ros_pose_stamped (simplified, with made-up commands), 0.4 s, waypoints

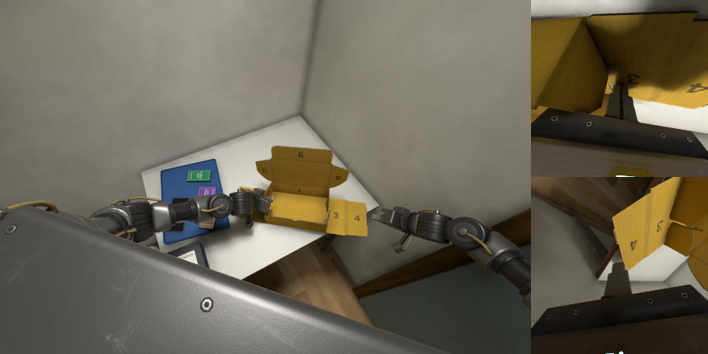R 552 -259 77, 39 43 -81, -12 90 42, 0. L 535 151 19, 60 -23 -77, 22 97 -12, 2. Base. Head 18 56. Camera 115 21 826, 53 17 -83, 30 -95 0
right_pose: {position: {x: 0.5525, y: -0.2587, z: 0.0771}, orientation: {x: -0.012, y: 0.952, z: 0.225, w: 0.208}}
right_gripper: {position: 0.0000}
left_pose: {position: {x: 0.5355, y: 0.1514, z: 0.0188}, orientation: {x: 0.086, y: 0.936, z: -0.093, w: 0.328}}
left_gripper: {position: 0.0022}
base: {forward: 0.0000, left: 0.0000, turn_left: 0.000}
head: {pan: 0.309, tilt: 0.977}

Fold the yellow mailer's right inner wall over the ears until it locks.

right_pose: {position: {x: 0.5499, y: -0.2290, z: 0.0246}, orientation: {x: 0.001, y: 0.947, z: 0.252, w: 0.201}}
left_pose: {position: {x: 0.5360, y: 0.1521, z: 0.0103}, orientation: {x: 0.087, y: 0.932, z: -0.090, w: 0.339}}
left_gripper: {position: 0.0000}
head: {pan: 0.306, tilt: 0.977}
